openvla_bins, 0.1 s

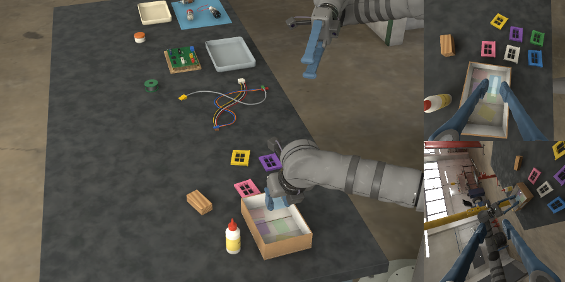R 246 -189 1378, -33 82 -47, 22 55 80, 40. L 163 147 1342, -9 41 91, 97 -19 18, 28. Camera 1852, -5 -80 -60

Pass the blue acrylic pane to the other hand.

128 128 128 128 128 128 81 128 128 128 128 128 128 45
